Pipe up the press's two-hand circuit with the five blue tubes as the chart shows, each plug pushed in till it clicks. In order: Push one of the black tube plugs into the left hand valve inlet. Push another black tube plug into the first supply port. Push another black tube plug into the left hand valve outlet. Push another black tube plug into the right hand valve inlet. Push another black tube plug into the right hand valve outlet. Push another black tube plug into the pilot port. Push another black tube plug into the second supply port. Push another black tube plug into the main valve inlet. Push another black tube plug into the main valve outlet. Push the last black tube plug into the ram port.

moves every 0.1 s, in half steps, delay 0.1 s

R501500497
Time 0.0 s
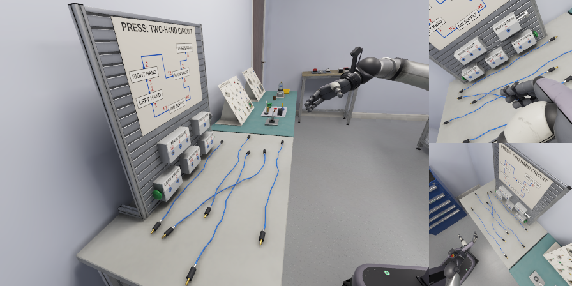C526 R581546401443526422434541562081t513490603i518589604m503590605r489590602e683536462

R499494498
R499482498e500484500
R499464498e500466500
R501446497e500450500
R501434497e500442500
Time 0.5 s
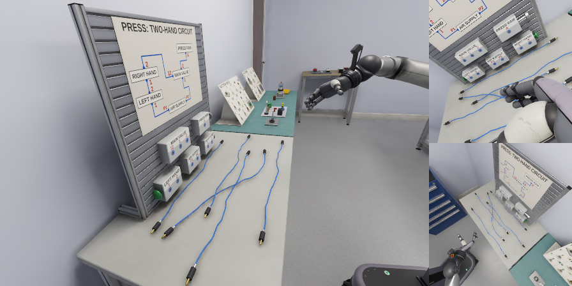C526 R581543401443526422434541562081t513490603i518589604m503590605r489590602e683534462

R501432497e500440500
R501436497e500442500
R501440497e500442500
R499448498e500444500
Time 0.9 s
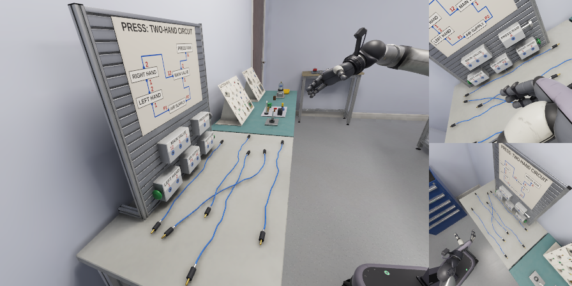C526 R581532401443526422434541562081t513490603i518589604m503590605r489590602e683524462

R499460498e500454500
Re500474500
R501490497
hold
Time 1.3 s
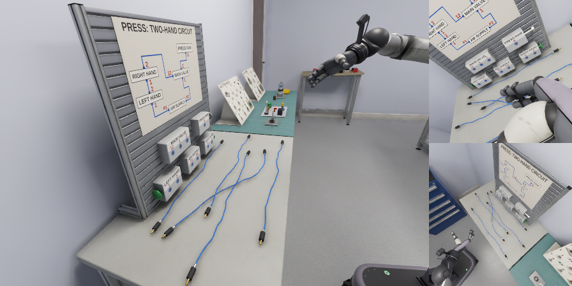C526 R581525401443526422434541562081t513490603i518589604m503590605r489590602e683516462

hold
hold
B503501500
B511502502
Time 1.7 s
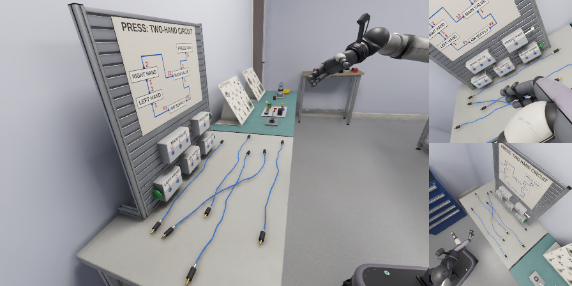C526 R581525401443526422434541562081t513490603i518589604m503590605r489590602e683516462

B521504503
B531506504
B541508506
B549510507
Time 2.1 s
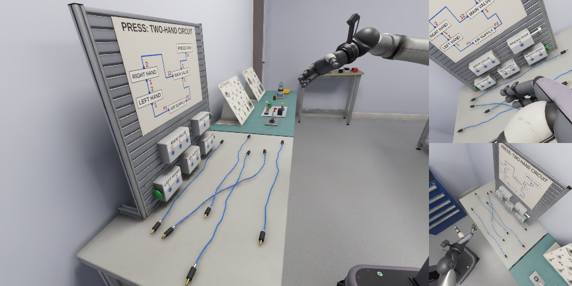C526 R570524399443525422433541562081t513490603i518589604m503590605r489590602e674515461

B555511508
B560512509
B563513509
R496500497 B565513509
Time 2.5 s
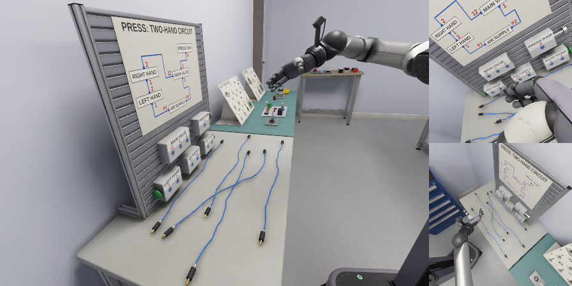C526 R543524394446526420431541560081t513490603i518589604m503590605r489590602e647516458

B564513509
B562512509
B558511508
B553511508
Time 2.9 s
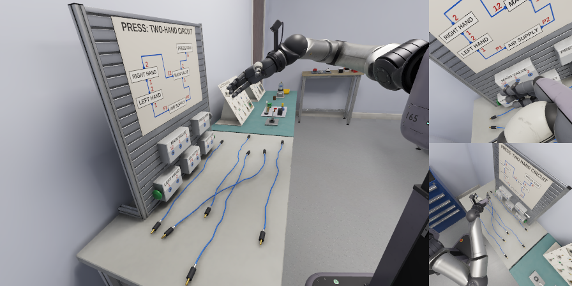C526 R513525387448526419430541558081t513490603i518589604m503590605r489590602e615516454

B546510507
B538507505
B528505504
B518503503
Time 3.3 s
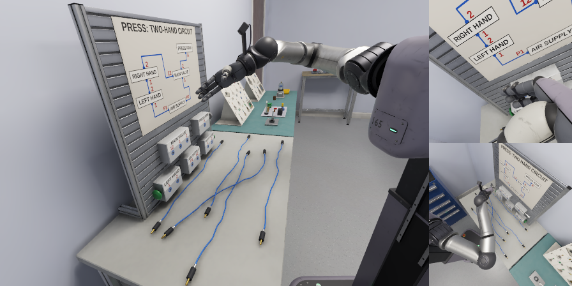C526 R493525381449526418429541557081t513490603i518589604m503590605r489590602e592516451

B508502501
hold
hold
hold
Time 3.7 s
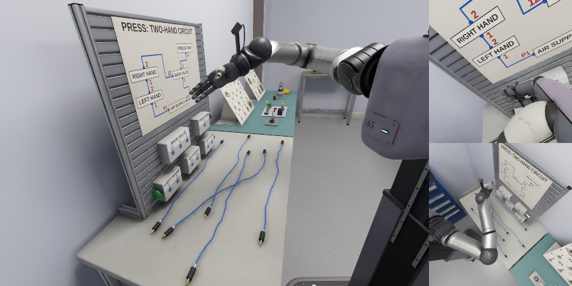C526 R490524381450526417428541556081t513490603i518589604m503590605r489590602e587516450

hold
hold
hold
hold
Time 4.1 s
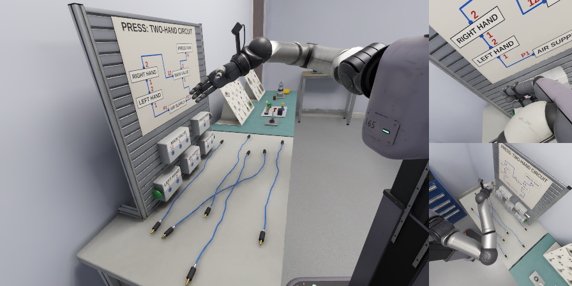C526 R490525381450526417429541556081t513490603i518589604m503590605r489590602e587516450

E499501
E485506
E462516
E444524
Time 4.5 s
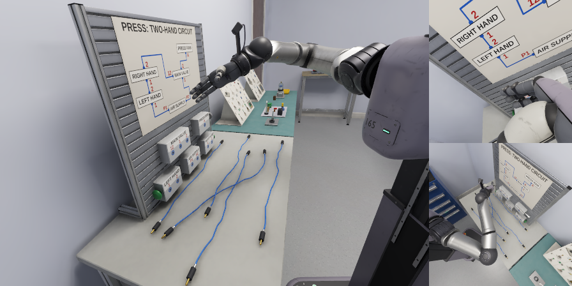C526 R490525381450526417428541556081t513490603i518589604m503590605r489590602e587516450

E444524
hold
hold
hold
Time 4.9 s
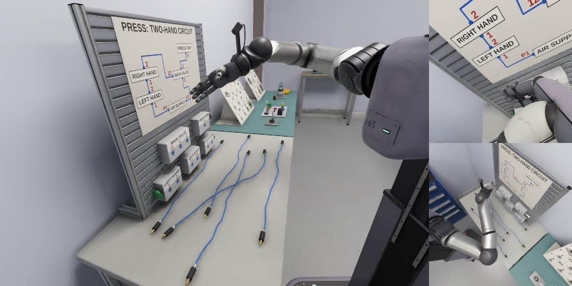C526 R490525381450526417428541556081t513490603i518589604m503590605r489590602e587516450

hold
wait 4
Ri499500500m500492500r500497501
Ri497500500m500471494r500480499
Ri496500500m501453476r501451484
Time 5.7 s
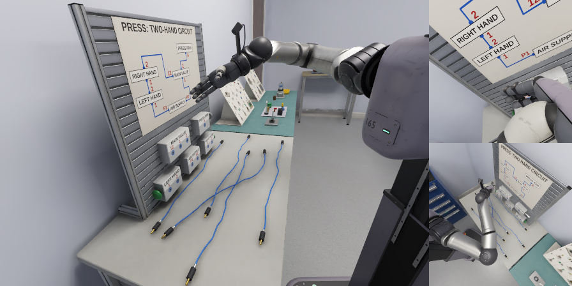C526 R490525381450526417428541556081t513490603i517589604m503585605r489588603e587516450

Ri496500500m502458464r502449462
Rm502476467r502466457
hold
Rm500498493r501499489
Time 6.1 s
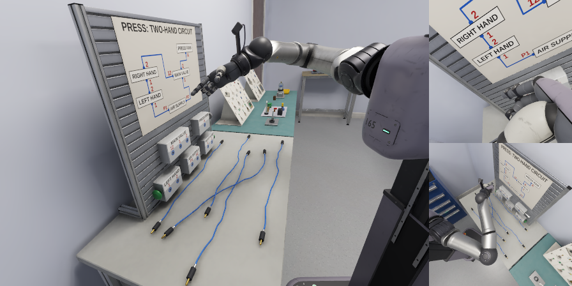C526 R490525381450526417428541556061t513490603i513588604m505538569r491533564e587516450

Rm500499495r500500495
R501506494t500505501i500494501m500500496r500501497
R499528486t500512501i500488501
R496558471504500499500t500513501i500488501
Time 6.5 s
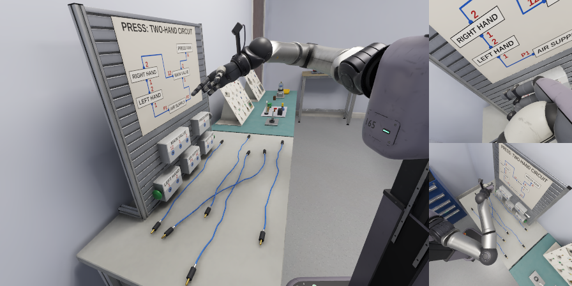C526 R490525380450526418428541556055t513492604i513583606m505537563r492534556e587516450

R486592458515498496500t500513500i500492499
R476618448526496495500t500512500i500493499
R467632445536494495500t500513500i500491500
R458634447542492493500t500512500i500488500
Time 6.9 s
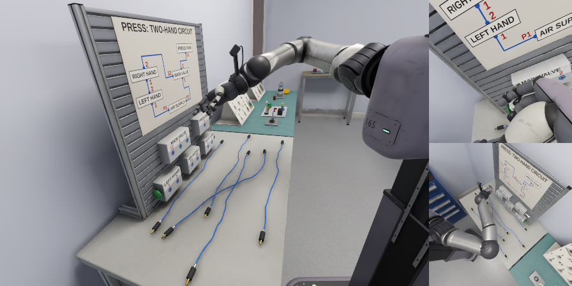C526 R487541374451535420429537560033t513508605i513571605m505537562r492534556e580510448

R452632449547492493500t500510500i500488500
R447630452550492493500t500508500i500494500e365484416
R441628454550492493500t500502500i500495500e370500405
R437626455550492493500t500501500i500498500e377512395
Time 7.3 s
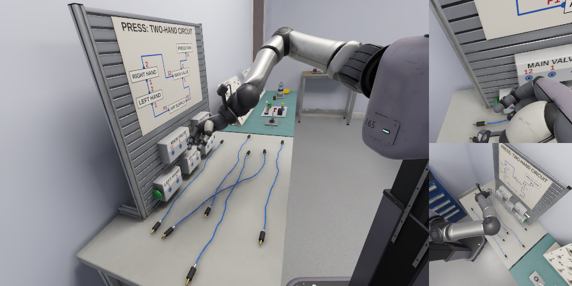C526 R479565367457557430427523564016t513520605i513560606m505537562r492534556e558502437

R432624458550492493500t500510498i501487497m500500499r500500498e386522383
R427624462550492493500t500502499i500497499m500500501r500500499e397534375
R421624464547494493500t499500500i500501500e411548370
R421618467540494493500t500496501i499506501m500500501r500500501e426564373
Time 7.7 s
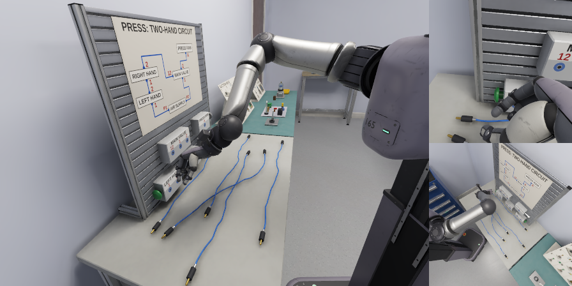C526 R467587361463577448425508565007t513525604i513552604m505537562r492534555e538505418

R429604471528496497500e447572395
R441584477516498498500e466570421
R458562484
R473540490
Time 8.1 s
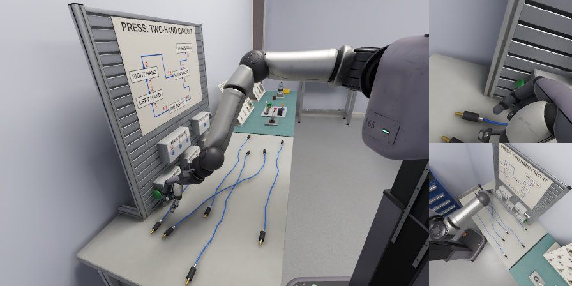C526 R455605356467585459423501564013t513521605i513557605m505537563r492534556e527516400

R486520495
hold
R499500498
hold
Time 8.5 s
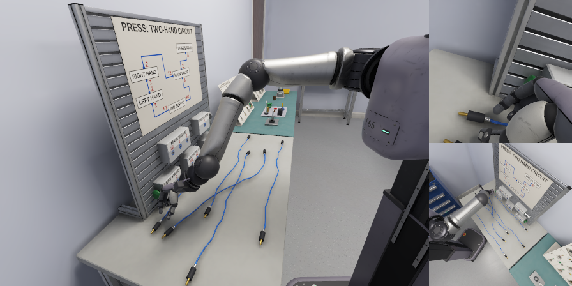C526 R452609355467585460423500564013t513521605i513557605m505537563r492534556e526522395

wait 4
R503496498
hold
hold
hold
R491516492
R479532486500498500500
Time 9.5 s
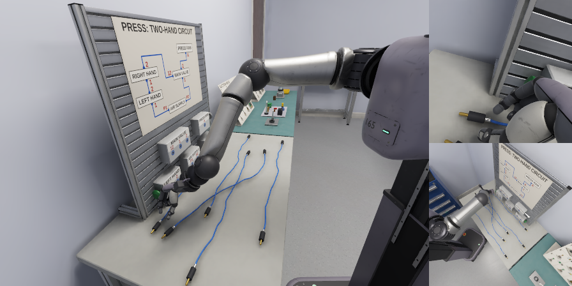C526 R452609355466585460423500564013t513521605i513557605m505537563r492534556e526522395

R471544481500496500500
R470542483
R475532486
R483520490
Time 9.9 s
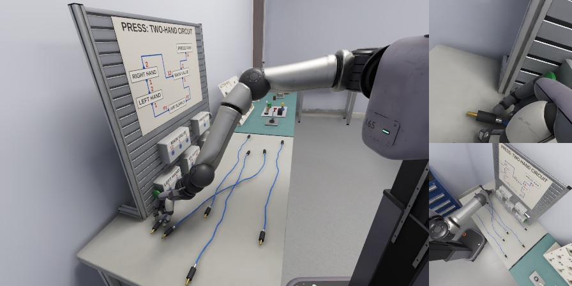C526 R448615353467585459422500563013t513521605i513557605m505537563r492534556e525528390

R491510494
hold
hold
hold
